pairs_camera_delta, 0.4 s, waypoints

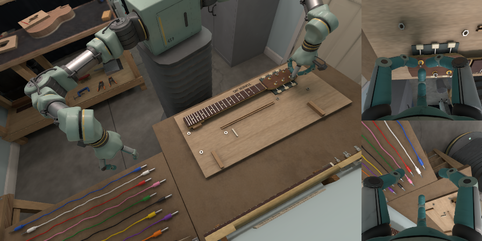R -217 134 642, 17 52 84, 57 -74 35, 80, tips 0 -48 147, 42 24 147, -42 24 147. L 540 -216 814, 16 52 84, -63 71 -32, 18, tips 0 17 132, 14 -9 132, -15 -8 133. Base. Camera 739, -16 -52 -84

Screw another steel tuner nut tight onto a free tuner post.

R: position x=+0 y=+0 z=+1 grip=-1 thumb thumb_x=+0 thumb_y=+0 thumb_z=+0 index index_x=+0 index_y=+0 index_z=+0 middle middle_x=+0 middle_y=+0 middle_z=+0 | L: position x=+23 y=+11 z=-9 rotation rx=-6.2 ry=-20.3 rz=-33.9 thumb thumb_x=+0 thumb_y=+0 thumb_z=+0 index index_x=+0 index_y=+0 index_z=+0 middle middle_x=-1 middle_y=+1 middle_z=+0 | base forward=+0 left=+0 turn_left=+0.0
